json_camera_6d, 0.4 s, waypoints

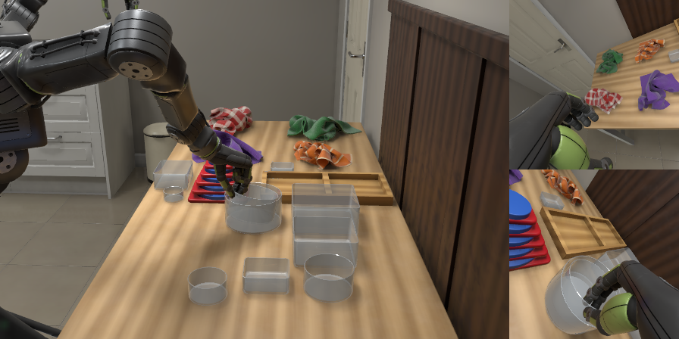R -47 52 1236, 9 91 40, 84 -28 47, 0, tips 15 40 124, 24 53 125, 7 53 126, -10 43 56, -22 41 51. L -407 -470 1595, 0 93 36, -89 17 -42, 55, tips 15 -12 124, 21 -82 126, 4 -82 125, -12 -83 122, -27 -84 109. Base. Camera 591, 0 -93 -37
{"right": {"position": [-0.047, 0.052, 1.236], "rotation": [-0.538, -0.293, 0.790, 0.838, -0.285, 0.465], "gripper": 0.000, "thumb": [0.015, 0.040, 0.124], "index": [0.024, 0.053, 0.125], "middle": [0.007, 0.053, 0.126], "ring": [-0.010, 0.043, 0.056], "little": [-0.022, 0.041, 0.051]}, "left": {"position": [-0.407, -0.470, 1.595], "rotation": [0.455, 0.324, -0.830, -0.891, 0.167, -0.423], "gripper": 0.055, "thumb": [0.015, -0.012, 0.124], "index": [0.021, -0.082, 0.126], "middle": [0.004, -0.082, 0.125], "ring": [-0.012, -0.083, 0.122], "little": [-0.027, -0.084, 0.109]}, "base": [0.000, 0.000, 0.000]}

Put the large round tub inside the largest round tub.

{"right": {"position": [-0.044, 0.053, 1.234], "rotation": [-0.538, -0.294, 0.790, 0.838, -0.287, 0.464], "gripper": 0.000, "thumb": [0.017, 0.052, 0.120], "index": [0.022, 0.046, 0.123], "middle": [0.006, 0.045, 0.121], "ring": [-0.010, 0.043, 0.056], "little": [-0.022, 0.042, 0.051]}, "left": {"position": [-0.407, -0.470, 1.595], "rotation": [0.455, 0.323, -0.830, -0.891, 0.167, -0.423], "gripper": 0.055, "thumb": [0.015, -0.012, 0.124], "index": [0.021, -0.082, 0.126], "middle": [0.004, -0.081, 0.125], "ring": [-0.012, -0.083, 0.122], "little": [-0.028, -0.085, 0.109]}, "base": [0.000, 0.000, 0.000]}
